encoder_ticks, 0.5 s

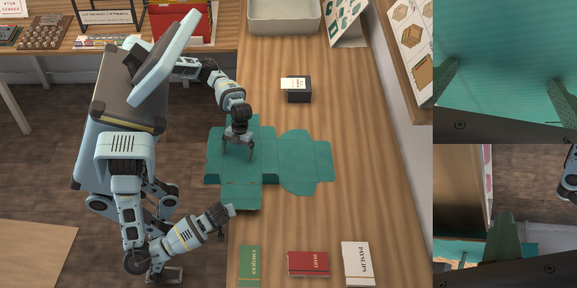R joints 20 35 -4 124 68 -92 105, 353 -225 784, 4 58 -81, -97 -18 -18, 0. L joints 82 31 -76 103 74 -79 130, 423 67 778, -14 -28 -95, 89 -45 0, 110. Torso joints 414. Base. Camera 415 -1178 2265, -4 66 -75, 100 -2 -7
2276,2448,2008,3457,2823,1006,3246,0,2976,2405,1178,3221,2896,1148,3525,110,414,0,0,2048

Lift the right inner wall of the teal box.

2426,2463,1936,3561,2876,935,3458,0,2970,2405,1177,3221,2889,1158,3525,110,414,0,0,2048
